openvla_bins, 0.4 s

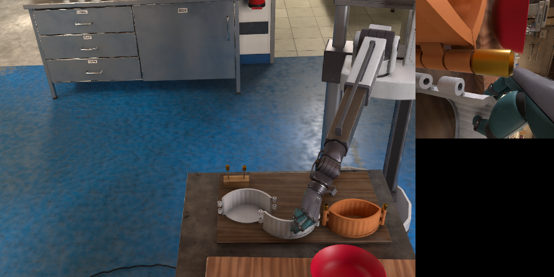R 296 299 1680, -68 63 38, 6 57 -82, 19, tips 15 31 122, 24 65 123, 6 65 123, -8 32 78, -18 32 70. Base. Camera 2121, -6 -82 -57

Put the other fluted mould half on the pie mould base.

128 128 128 128 128 128 21 128 133 128 128 122 127 128 124 128 128 127 128 128 128 128 128 128 128
